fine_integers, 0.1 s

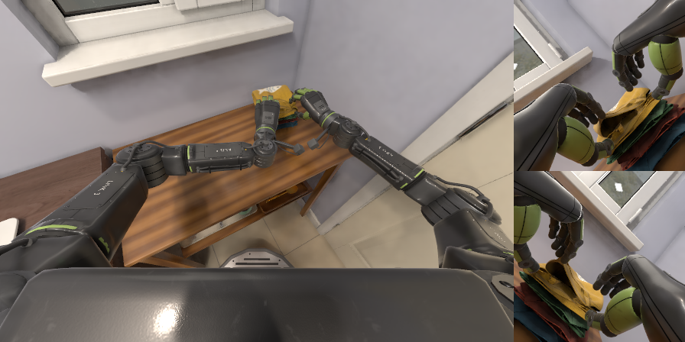R 640 -142 101, 70 36 -61, 47 41 78, 31, tips 15 24 124, 21 70 125, 4 70 125, -12 70 121, -28 72 109. L 609 -51 98, 78 -1 -62, -62 13 -78, 31, tips 15 -24 124, 21 -70 125, 4 -70 125, -12 -70 122, -27 -72 109. Base. Head 0 57. Camera 93 -2 522, 54 0 -84, 0 -100 0
64026,-14167,10118,11162,21709,9719,3102,1479,2384,12432,2112,6979,12536,442,6993,12489,-1224,7047,12140,-2751,7204,10902,60907,-5071,9832,-15499,17832,-7579,3091,1507,-2400,12410,2099,-6981,12516,419,-6999,12518,-1241,-7035,12173,-2746,-7196,10937,0,0,0,8,10015

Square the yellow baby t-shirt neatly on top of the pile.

63249,-14379,10305,11528,22240,9293,3101,1491,2360,12435,2109,6913,12533,445,7000,12486,-1221,7053,12137,-2746,7222,10903,60128,-5284,9935,-16001,18258,-7335,3117,1521,-2376,12413,2093,-6932,12515,426,-6912,12519,-1237,-6957,12168,-2741,-7215,10937,-1,3,-3,12,10015
